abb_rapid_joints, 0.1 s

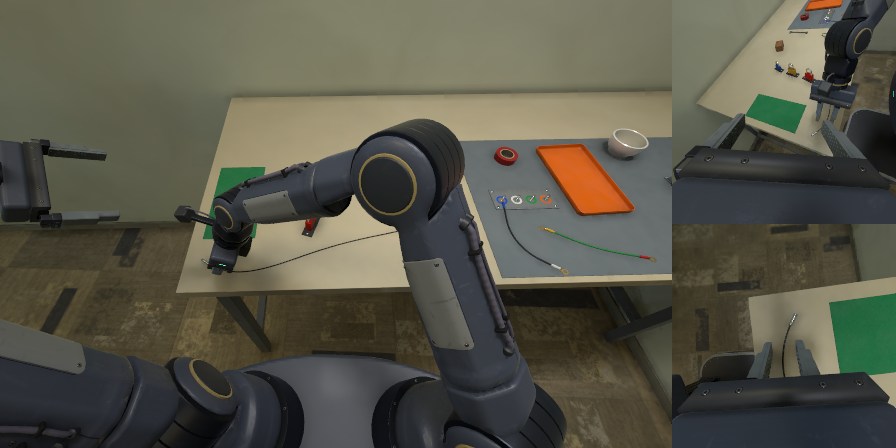R joints -45 61 9 84 -7 31 144, 362 273 40, 0 44 -90, 100 1 0, 33. L joints 49 4 -2 92 40 84 45, 386 410 261, 50 -63 -59, -86 -41 -30, 110. Torso joints 446. Camera 44 5 649, 58 2 -82, 3 -100 0
T_ROB_R: MoveAbsJ [-44.8,60.8,9.0,84.1,-7.3,31.1,144.2], vmax, fine, tool0;
T_ROB_R: g_MoveTo 32.8;
T_ROB_L: MoveAbsJ [48.6,4.2,-2.2,92.0,40.1,84.4,45.4], vmax, fine, tool0;
T_ROB_L: g_MoveTo 110.0;
Set_torso [446.3];

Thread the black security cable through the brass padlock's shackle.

T_ROB_R: MoveAbsJ [-44.8,60.7,9.0,84.1,-7.3,31.2,144.2], vmax, fine, tool0;
T_ROB_R: g_MoveTo 19.8;
